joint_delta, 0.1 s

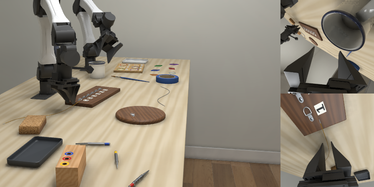R joints -52 4 119 53 95 57, 242 -497 34, -3 -10 -99, 95 -33 0, 23. L joints 48 -29 144 13 76 30, 215 37 109, 33 -73 -60, 52 67 -52, 75. Camera 753 -1812 432, -18 95 -26, 98 19 1

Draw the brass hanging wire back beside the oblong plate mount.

R500505512482500511500
